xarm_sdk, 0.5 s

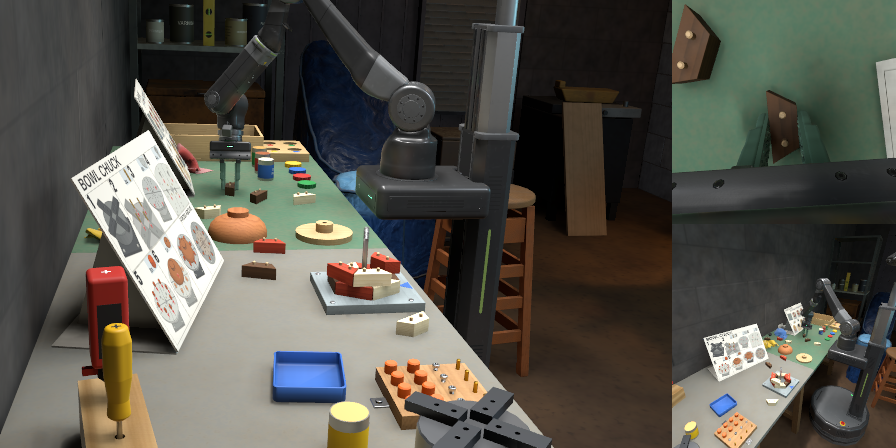R 513 -165 22, 2 26 -97, 100 -9 0, 25. Base. Camera 659 1884 527, -21 -94 -28, -98 20 5
arm.set_servo_cartesian([513.3, -165.3, 22.0, -179.7, -14.9, 84.7])
arm.set_gripper_position(192)
base.move(0.0, 0.0, 0.0)

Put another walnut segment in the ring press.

arm.set_servo_cartesian([513.7, -164.5, 36.0, -179.8, -14.9, 84.7])
arm.set_gripper_position(1)
